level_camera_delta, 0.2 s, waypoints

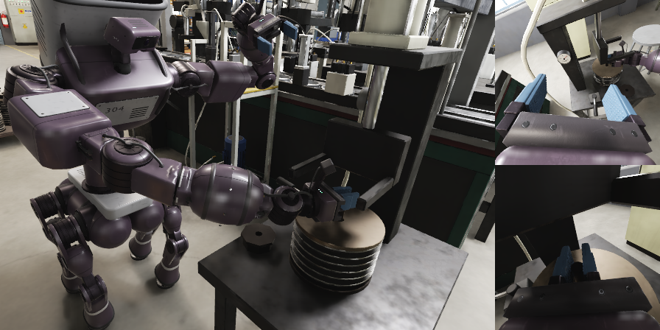R 264 370 626, 94 3 34, 34 0 -94, 18. L 104 50 994, 66 33 -68, -74 43 -51, 94. Camera 573, 2 43 90, 100 -6 0

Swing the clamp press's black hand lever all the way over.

R483501466500510501482 L498499497500500500500
